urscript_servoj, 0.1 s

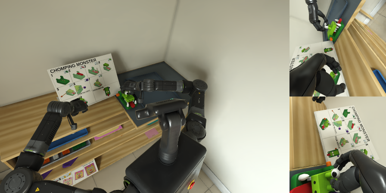R joints 108 65 -93 117 52 -51 25, 579 -250 906, 41 -20 -89, 78 58 23, 29, tips 15 25 124, 24 68 125, 6 70 126, -10 42 58, -22 41 53. L joints 99 38 -79 89 94 -55 -49, 618 82 903, 47 0 -88, 0 100 0, 34, tips 15 -22 124, 23 -71 125, 6 -72 125, -10 -40 66, -22 -39 59. Torso joints 167. Base. Camera -25 289 1663, 46 -56 -69, -69 -71 12
servoj([1.8783, 1.1276, -1.6273, 2.0436, 0.9091, -0.8957, 0.4436]) # right
rq_move(177) # right
set_thumb([0.015, 0.025, 0.124]) # right
set_index([0.024, 0.068, 0.125]) # right
set_middle([0.006, 0.070, 0.126]) # right
set_ring([-0.010, 0.042, 0.058]) # right
set_little([-0.022, 0.041, 0.053]) # right
servoj([1.7287, 0.6580, -1.3804, 1.5584, 1.6444, -0.9541, -0.8635]) # left
rq_move(165) # left
set_thumb([0.015, -0.022, 0.124]) # left
set_index([0.023, -0.071, 0.125]) # left
set_middle([0.006, -0.072, 0.125]) # left
set_ring([-0.010, -0.040, 0.066]) # left
set_little([-0.022, -0.039, 0.059]) # left
set_torso([0.167])
set_base([0.000, 0.000, 0.0000])

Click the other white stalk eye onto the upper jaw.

servoj([1.9038, 1.1281, -1.6224, 2.0408, 0.9669, -0.9120, 0.4152]) # right
rq_move(174) # right
set_thumb([0.015, 0.024, 0.124]) # right
set_index([0.024, 0.070, 0.125]) # right
set_middle([0.006, 0.069, 0.126]) # right
set_ring([-0.010, 0.041, 0.063]) # right
set_little([-0.021, 0.040, 0.056]) # right
servoj([1.7275, 0.6580, -1.3809, 1.5582, 1.6442, -0.9533, -0.8640]) # left
rq_move(163) # left
set_thumb([0.014, -0.023, 0.124]) # left
set_middle([0.006, -0.072, 0.126]) # left
set_base([0.000, 0.000, -0.0003])
